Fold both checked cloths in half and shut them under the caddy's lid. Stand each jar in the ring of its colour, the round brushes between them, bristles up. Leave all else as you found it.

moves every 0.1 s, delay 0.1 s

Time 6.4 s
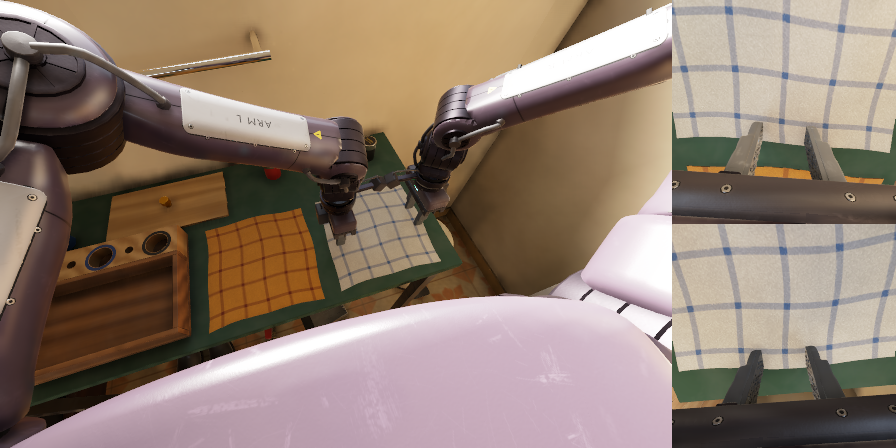C560 R549642336500600499472501596041e591517305 L501641322500600500528500404041e445532291

R499509499 L499509499e499512502
R500503499 L499504499e500507501
hold
R500501499
hold
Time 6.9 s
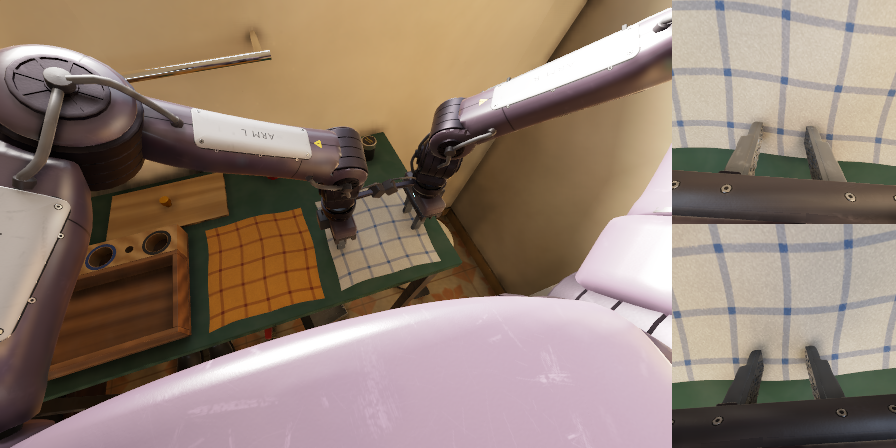C559 R549646337500600500472500596041e590520307 L502646323500600500528500404041e445538293

R500501499500500500490 L499501499500500500490
R500501499500500500490 L499501499500500500490
R500502499500500500490 L499502499500500500490
R500502499500500500490
R500502499500500500490
R500502499500500500490 L499502499500500500490
R500502499500500500490 L499502499500500500490
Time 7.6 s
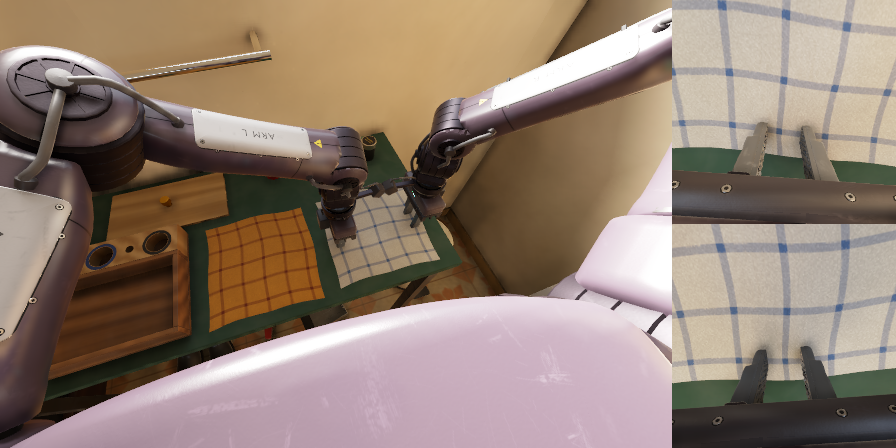C559 R549646337500600500472500596032e590520308 L502646323500600500528500404032e445538293

L499502499500500500490
R500502499500500500490 L499502499500500500490
R500502499500500500490
R500502499500500500490 L499502499500500500490
L499502499500500500490
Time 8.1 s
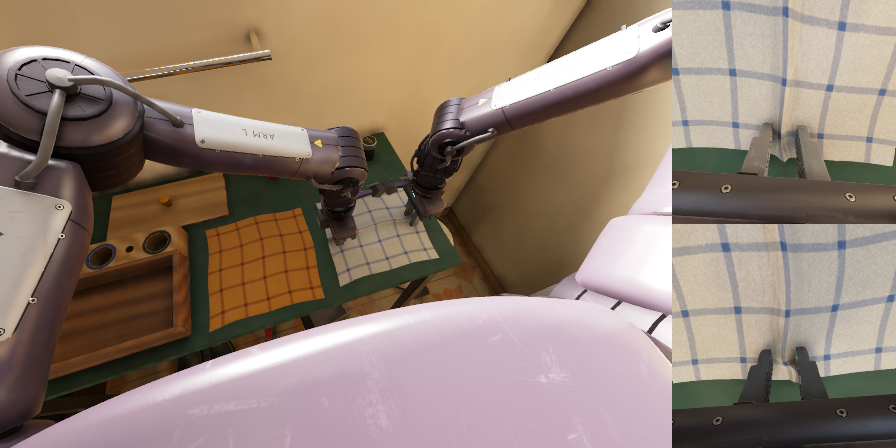C559 R549646337500600500472500596023e590520308 L502646323500600500528500404022e445538293

L499502499500500500490
R500502499500500500493
R500502499500500500493
L499502498500500500493
L499502498500500500493
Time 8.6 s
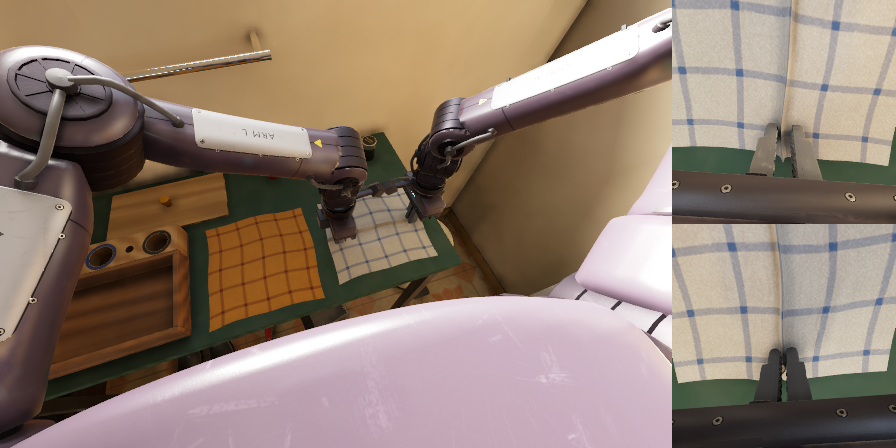C559 R549646337500600500472500596004e590520308 L502646323500600500528500404013e445538293

hold
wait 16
R500498498 L499498498
R500494498 L499494498
R500488499500500500495 L500488498500500500495
R500482499 L500483498
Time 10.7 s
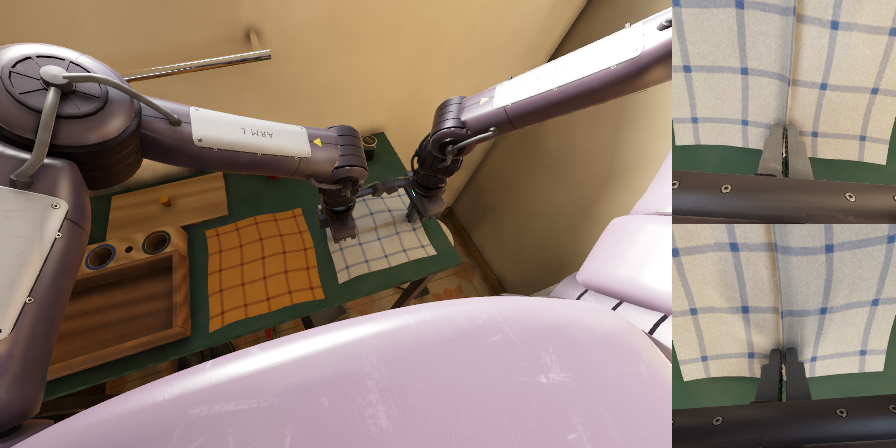C560 R549645336500600500472500596003e590519306 L501645323500600500528500404003e444537292

R500476498 L499477498
R500471498 L498471499
R500463499 L499463499e497479495
R500456499 L499456499e498475493
R499453499500501500500 L498453500500501500500e497473491
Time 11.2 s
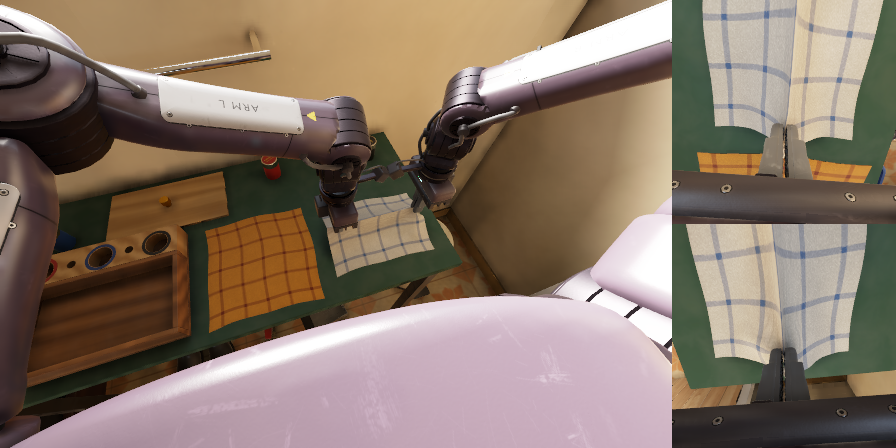C560 R549631336500600500472500596002e594512299 L502631322500600500528500404002e442529291

R498454498500503501500 L496454502500503500500
R495460498501508503500 L492460510501507501500
R492468498502512506500 L488467519503512501500
R490477498502514507500 L485477523504515501500
R488484497503516507500 L485484525505516500500
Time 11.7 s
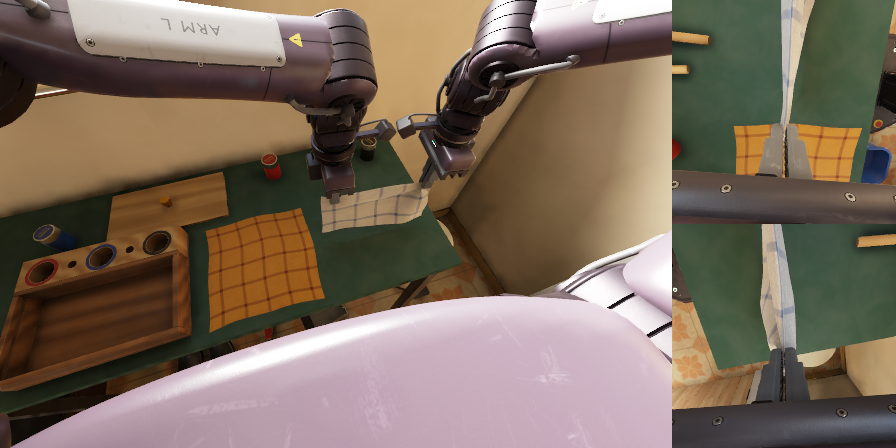C559 R548608336494600502483497598002e601506287 L499608328500600502517502402002e439516286

R486489497505516507500 L485489525506516500500
R486491497506515507500 L485492525506516500500
R485493497507515506500 L487494525506516500500e498496497
R484495497507516505500 L488495525507516499500e497495497
R483495498508516504500 L488495525508516499500
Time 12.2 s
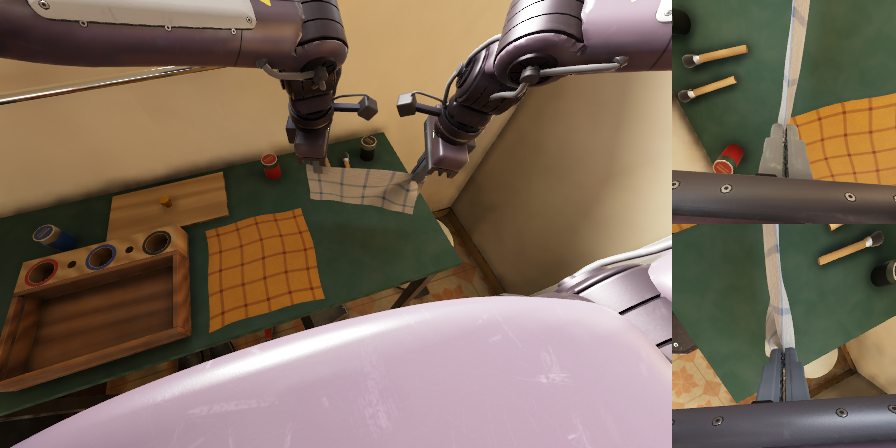C559 R540602335484598515514487598002e609511281 L491602342502599512486512402002e437511283

R482496498508515503500 L488495524508516498500
R484496498508513502500 L491496521507514498500
R486496498507510501500 L493497517505511498500
R492498498504506501500 L496498509503506499500
hold
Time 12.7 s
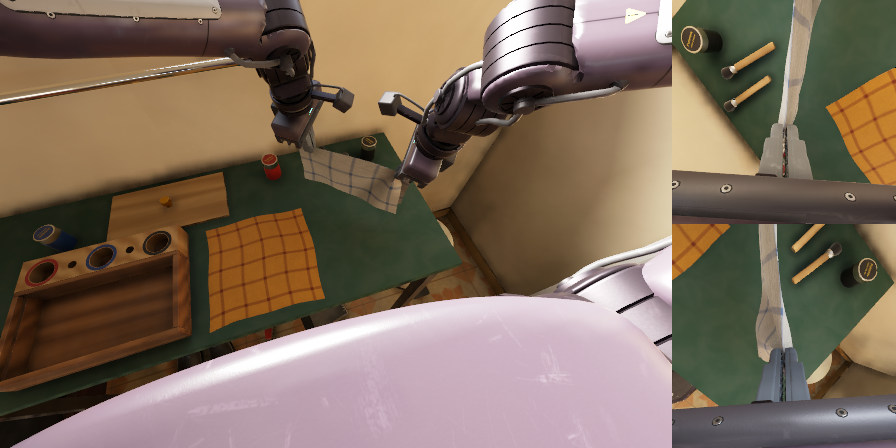C559 R532600335485593533539475589002e605508283 L487600355510597522461525411002e433511282

hold
R501499498
hold
hold
hold
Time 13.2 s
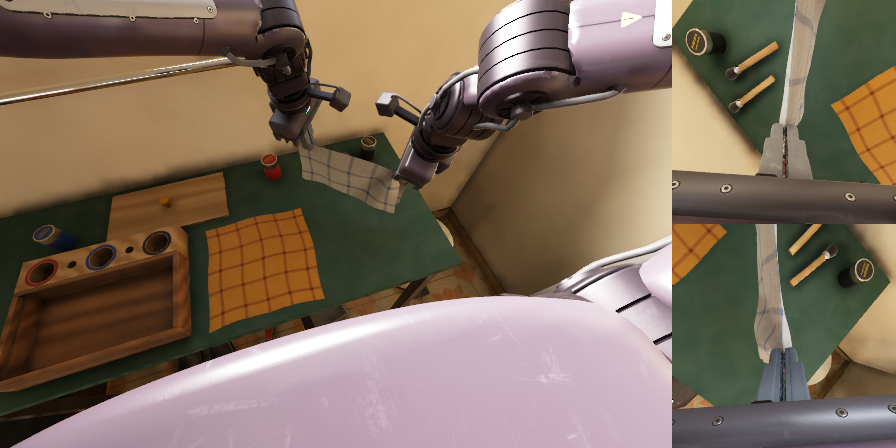C559 R531600335485593534541474588002e605508283 L486600355510597523460525412002e432511282

hold
hold
hold
hold
hold
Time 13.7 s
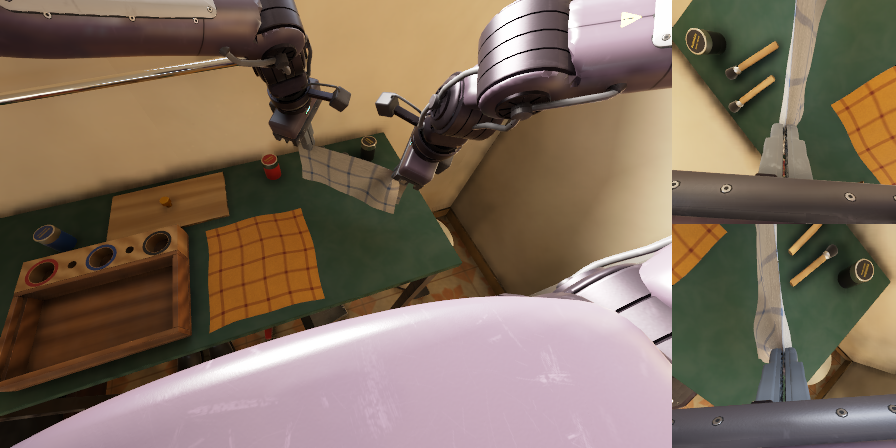C559 R531600335485593534541474588002e605508283 L486600355510597523460525412002e432511282

hold
hold
hold
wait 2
B500500502
B500502508
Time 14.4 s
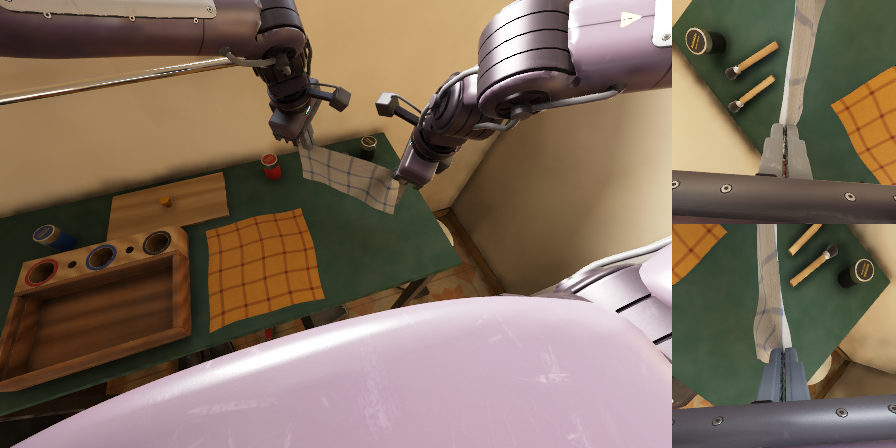C559 R531600335485593534541474588002e605508283 L486600355510597523460525412002e433511282

B501504518
B501506529
B501508539
B502510547
B502512555
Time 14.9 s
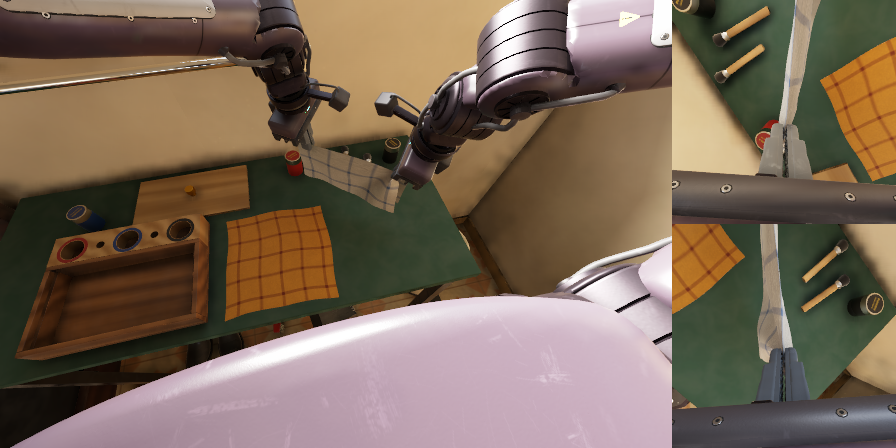C559 R531600335485593534541474588002e606507281 L486600355510597523460525412002e434511283

B502513562
B502515568
B502516573
B502516576
B502516578
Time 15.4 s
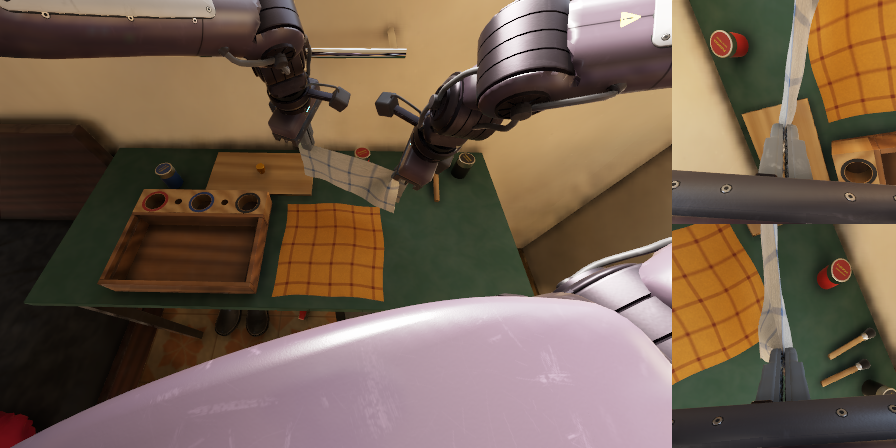C560 R531600334485593534541474588002e608508280 L486600355510597523460525412002e435511284

B502517579
B502517578
B502516575
B502515572
B502514568
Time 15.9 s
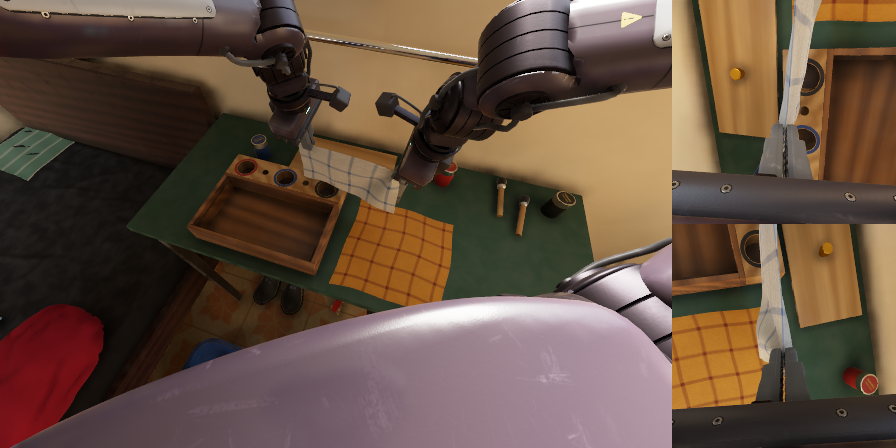C560 R531600334485593534541474588002e608508280 L486600355511597523460526412002e435511284

B501513562
B501512555
B502510546
B502508537
B501506528
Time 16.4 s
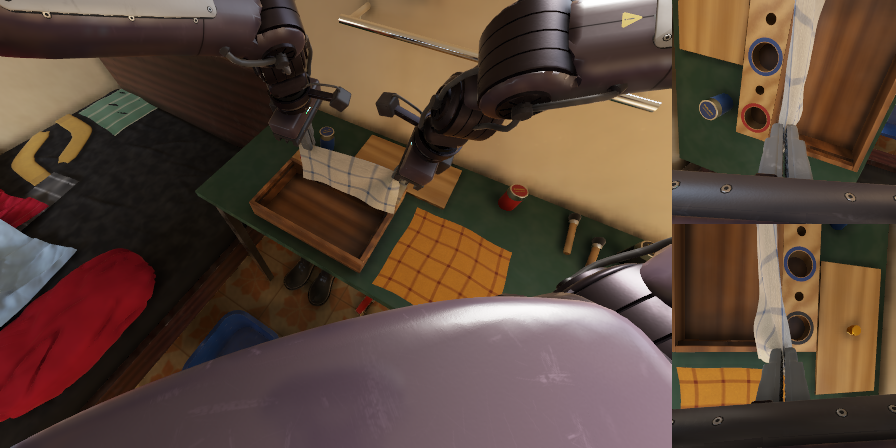C559 R532600335485593534541474588002e607508282 L486600355511597523460526412002e434511283

B500504519
B500501509
hold
hold
hold
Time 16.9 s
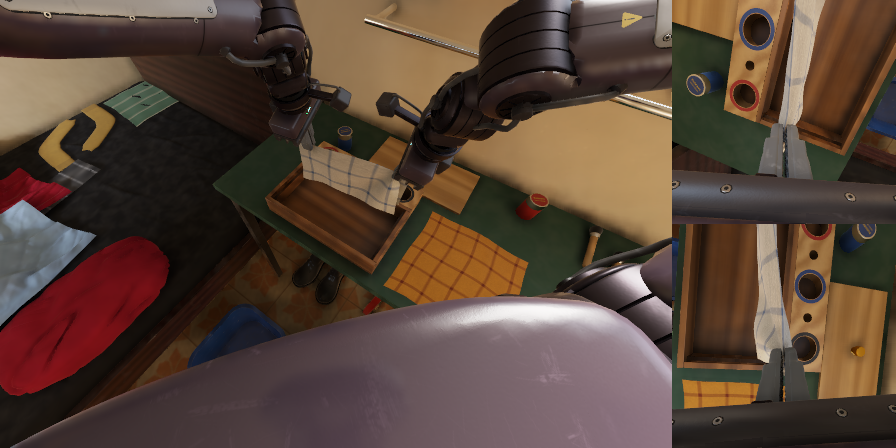C559 R531600335485593534541474588002e605508283 L486600355510597523460526412002e433511282

hold
hold
hold
hold
hold
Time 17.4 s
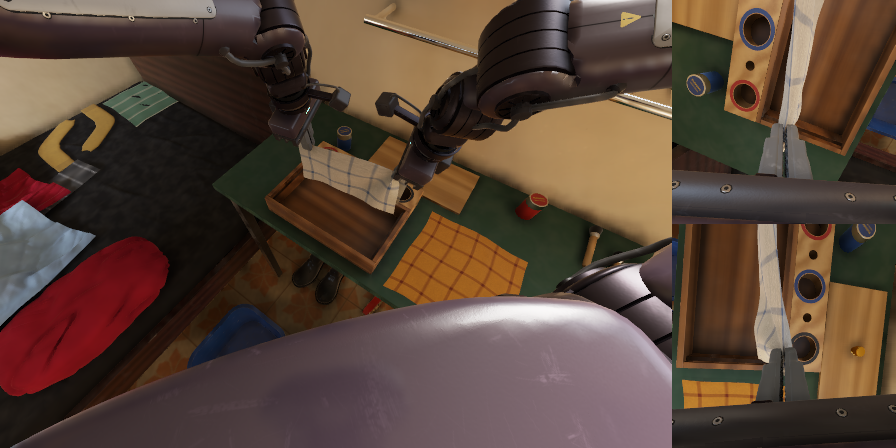C559 R531600335485593534541474588002e605508283 L486600355510597523460526412002e433511282

hold
hold
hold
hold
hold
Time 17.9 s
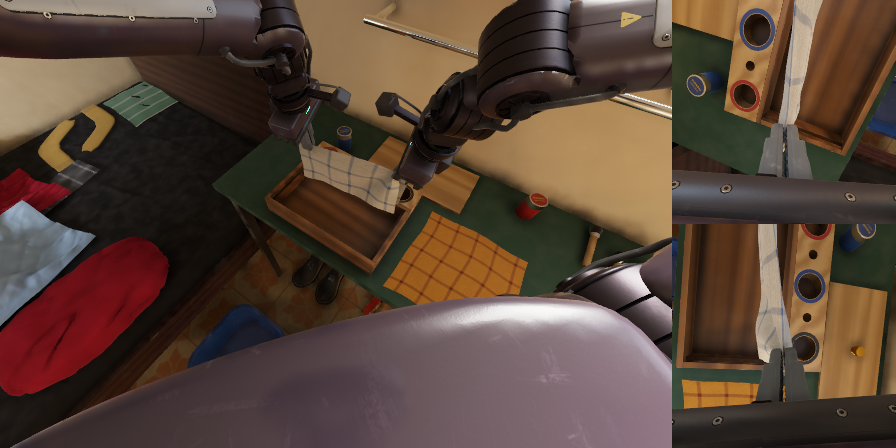C559 R531600335485593534541474588002e605508283 L486600355510597523460525412002e433511282

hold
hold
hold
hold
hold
